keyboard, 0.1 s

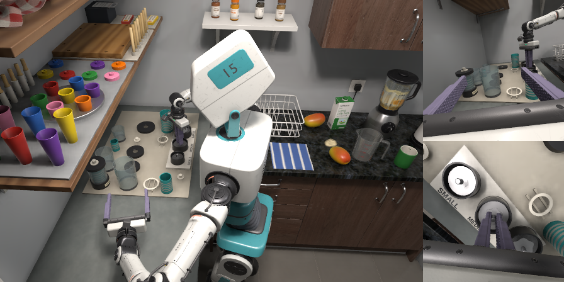R -156 1041 1249, 1 100 0, -62 0 79, 11. L -313 917 770, -19 0 98, 98 0 19, 128. Base. Camera 1105, 1 64 77, 100 -1 0

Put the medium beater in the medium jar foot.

R> z15
